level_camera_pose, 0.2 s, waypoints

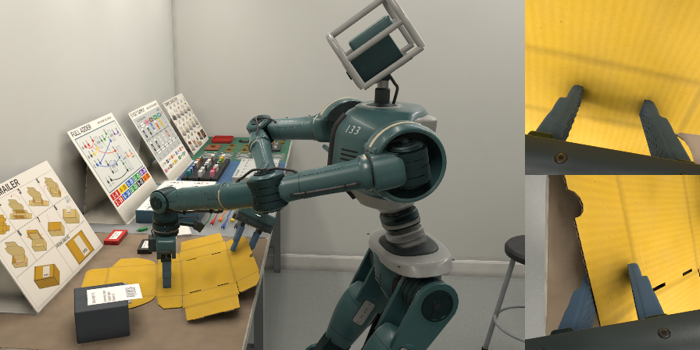R -61 616 1521, -39 85 -36, -87 -46 -15, 33. L -248 641 1398, -2 100 0, 14 0 -99, 62. Base. Camera 656, 0 25 97, 100 0 0
R485654630461585464413454485033 L438660599498600500514500401062 B500500500

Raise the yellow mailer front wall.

R482655630461585464413454486021 L438662599498600500514500401062
